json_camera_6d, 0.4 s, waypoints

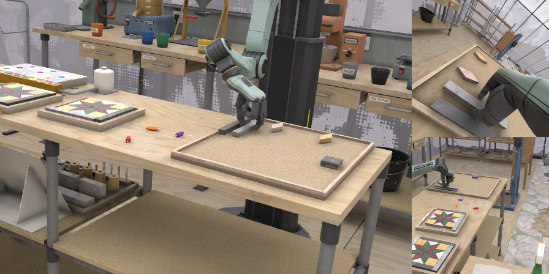R 146 -44 1806, -5 95 29, 87 18 -47, 16, tips 19 32 149, 20 81 150, 8 52 90, -13 49 80. Base. Camera 535, 8 -95 -31
{"arm": {"position": [0.146, -0.044, 1.806], "rotation": [0.499, -0.233, 0.835, 0.865, 0.185, -0.466], "gripper": 0.016, "thumb": [0.019, 0.032, 0.149], "index": [0.020, 0.081, 0.150], "middle": [0.008, 0.052, 0.090], "ring": [-0.013, 0.049, 0.080]}, "base": [0.000, 0.000, 0.000]}

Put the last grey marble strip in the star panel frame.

{"arm": {"position": [0.146, -0.044, 1.806], "rotation": [0.499, -0.233, 0.835, 0.865, 0.184, -0.466], "gripper": 0.000, "thumb": [0.019, 0.039, 0.148], "index": [0.020, 0.075, 0.150], "middle": [0.008, 0.052, 0.090], "ring": [-0.013, 0.049, 0.080]}, "base": [0.000, 0.000, 0.000]}
